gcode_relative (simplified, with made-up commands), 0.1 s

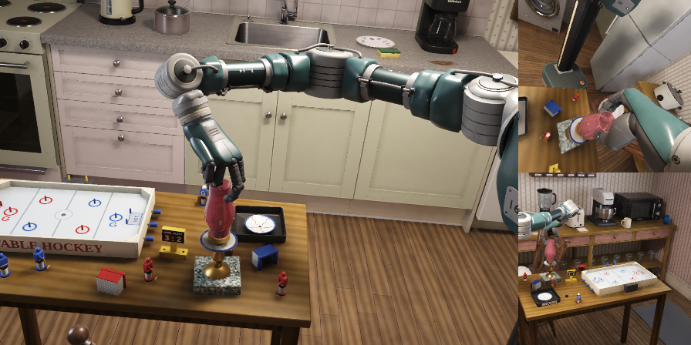R 480 -351 225, 1 -1 -100, -48 88 -1, 33, tips 15 23 124, 24 69 126, 7 72 125, -10 43 56, -22 42 51. Camera 743 473 770, -33 -80 -50, -94 34 7

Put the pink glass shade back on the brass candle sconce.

G91 G1 X-0.1 Y-0.6 Z-1.1 A0.0 B0.0 C0.0 S18.1
